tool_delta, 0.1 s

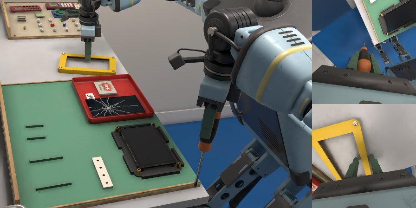R -165 682 1433, 3 100 1, -9 -1 100, 34. L 162 460 695, 0 100 1, 33 -1 94, 29. Base. Camera 708, 7 52 85, 99 -13 0

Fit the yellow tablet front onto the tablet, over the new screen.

R499501502501502501500 L500500500500500500471 B500500500
